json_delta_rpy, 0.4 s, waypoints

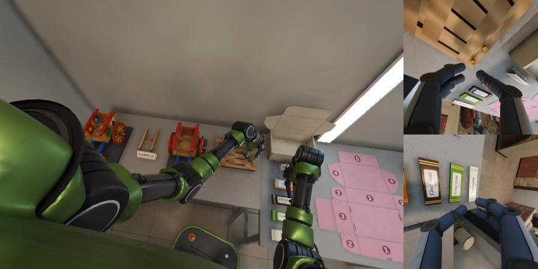R 444 -239 961, -57 -30 -76, -67 -36 64, 15, tips 0 -16 144, 12 16 146, -12 17 145. L 585 -35 922, -14 -18 -97, 73 -68 2, 19, tips 0 19 145, 12 -18 147, -12 -18 146. Base. Head 25 57. Camera 97 28 1786, 49 23 -84, 42 -91 0

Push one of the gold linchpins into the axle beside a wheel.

{"right": {"position": {"x": -0.8, "y": 0.1, "z": -0.2}, "rotation": {"roll": -0.2, "pitch": 0.2, "yaw": 0.3}, "grip": 0.16, "thumb": {"thumb_x": 0.0, "thumb_y": -4.0, "thumb_z": 1.0}, "index": {"index_x": 0.0, "index_y": 1.9, "index_z": 1.4}, "middle": {"middle_x": 0.0, "middle_y": 1.7, "middle_z": 1.4}}, "left": {"position": {"x": 3.3, "y": -11.0, "z": -5.2}, "rotation": {"roll": 0.0, "pitch": -0.1, "yaw": -0.7}, "grip": 0.16, "thumb": {"thumb_x": 0.0, "thumb_y": 0.2, "thumb_z": 0.1}, "index": {"index_x": 0.0, "index_y": -0.2, "index_z": 0.3}, "middle": {"middle_x": 0.0, "middle_y": -0.2, "middle_z": 0.0}}, "base": {"forward": 0.0, "left": -0.1, "turn_left": 0.0}, "head": {"pan": -0.1, "tilt": 0.0}}
